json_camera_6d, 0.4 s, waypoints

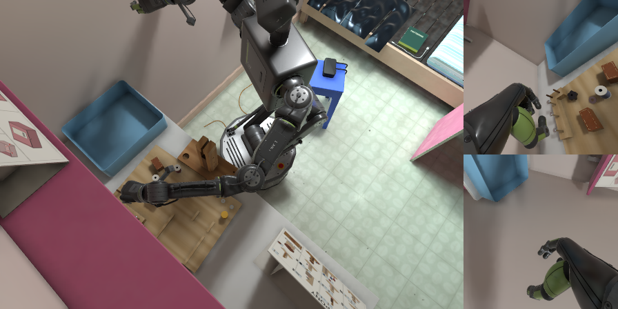R -320 -576 1079, -45 -57 69, -83 54 -10, 66, tips 15 6 125, 24 87 126, 6 88 126, -10 40 66, -21 39 60. L -356 161 1084, -20 52 83, 89 45 -6, 6, tips 17 -32 107, 18 -62 108, 6 -43 74, -10 -40 66, -22 -39 59. Base. Camera 1261, 1 -36 -93
{"right": {"position": [-0.320, -0.576, 1.079], "rotation": [0.318, 0.618, 0.719, -0.833, 0.544, -0.100], "gripper": 0.066, "thumb": [0.015, 0.006, 0.125], "index": [0.024, 0.087, 0.126], "middle": [0.006, 0.088, 0.126], "ring": [-0.010, 0.040, 0.066], "little": [-0.021, 0.039, 0.060]}, "left": {"position": [-0.356, 0.161, 1.084], "rotation": [0.406, -0.728, 0.552, 0.891, 0.450, -0.063], "gripper": 0.006, "thumb": [0.017, -0.032, 0.107], "index": [0.018, -0.062, 0.108], "middle": [0.006, -0.043, 0.074], "ring": [-0.010, -0.040, 0.066], "little": [-0.022, -0.039, 0.059]}, "base": [0.000, 0.000, 0.000]}

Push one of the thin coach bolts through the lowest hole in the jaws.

{"right": {"position": [-0.320, -0.576, 1.079], "rotation": [0.318, 0.618, 0.719, -0.833, 0.544, -0.100], "gripper": 0.066, "thumb": [0.015, 0.006, 0.125], "index": [0.024, 0.087, 0.126], "middle": [0.006, 0.089, 0.126], "ring": [-0.010, 0.040, 0.066], "little": [-0.021, 0.039, 0.060]}, "left": {"position": [-0.387, 0.254, 1.125], "rotation": [0.424, -0.322, 0.846, 0.794, 0.582, -0.176], "gripper": 0.006, "thumb": [0.017, -0.032, 0.107], "index": [0.017, -0.062, 0.108], "middle": [0.006, -0.044, 0.075], "ring": [-0.010, -0.039, 0.066], "little": [-0.021, -0.039, 0.059]}, "base": [0.000, 0.000, 0.000]}
